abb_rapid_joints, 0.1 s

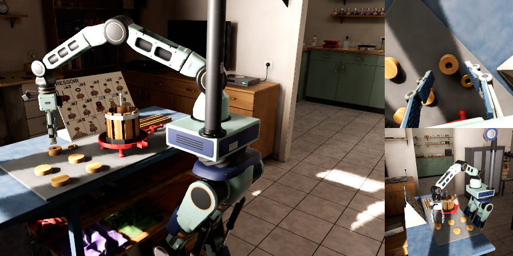R joints -35 59 -8 61 8 60 -33, 585 332 890, 1 0 -100, 86 -51 1, 72. Torso joints 381. Base. Camera -650 911 1363, 61 -72 -33, -76 -65 1
MoveAbsJ [-35.2,58.8,-8.4,61.5,8.1,60.0,-32.7], vmax, fine, tool0;
g_MoveTo 72.1;
Set_torso [381.4];
Set_base [0.0,0.0,0.0];

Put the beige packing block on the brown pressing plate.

MoveAbsJ [-35.1,60.0,-8.2,61.6,8.1,58.6,-32.7], vmax, fine, tool0;
Set_base [-0.1,0.2,0.0];
